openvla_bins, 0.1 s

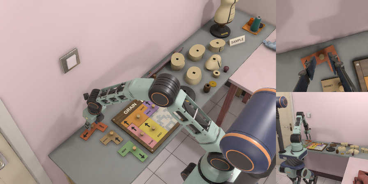R -232 162 1449, -20 47 86, 66 -58 47, 41. Base. Camera 1284, 0 -62 -78

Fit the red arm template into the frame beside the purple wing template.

127 129 131 127 129 128 50 128 128 128
